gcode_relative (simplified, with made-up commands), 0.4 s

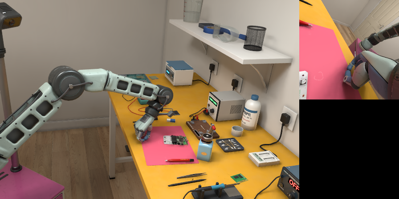R 618 491 2, 0 1 -100, -28 -96 -1, 0, tips 15 32 90, 16 45 91, 6 37 54, -8 35 49, -18 35 44. Camera 1145 -480 702, -42 81 -41, 87 49 6

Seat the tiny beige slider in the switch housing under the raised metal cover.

G91 G1 X1.3 Y-0.5 Z1.7 A0.0 B0.0 C1.0 S0.0
